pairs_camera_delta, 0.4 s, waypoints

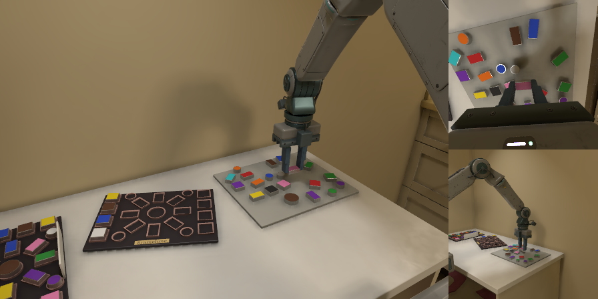R 181 44 835, -1 90 44, 93 -15 33, 33. Base. Camera 469, -1 -89 -45

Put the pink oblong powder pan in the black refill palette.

position x=-160 y=+18 z=-37 rotation rx=-0.2 ry=+22.5 rz=+10.8 grip=-5 | base forward=+0 left=+0 turn_left=+0.0
